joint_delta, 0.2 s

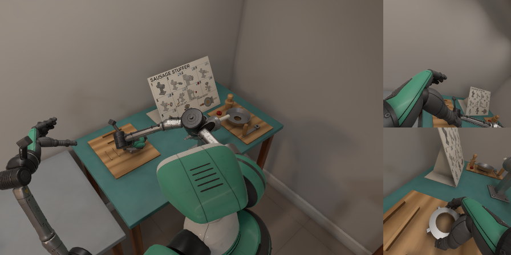R joints 119 26 -122 73 72 -92 162, 678 -276 30, 42 -12 -90, -29 -96 -1, 80, tips 15 0 124, 24 95 125, 6 96 125, -10 40 63, -21 39 56. L joints 83 19 -6 90 -104 81 -129, 599 85 430, -9 -93 -34, -97 16 -18, 96, tips 15 12 123, 21 -106 124, 4 -106 125, -13 -107 122, -28 -104 102. Torso joints 136. Base. Camera -92 430 1070, 39 -64 -67, -83 -55 4

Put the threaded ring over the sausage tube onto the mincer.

R500500500500500500500485t502532498i498482501m500485499r500500498l500500498 B500500500
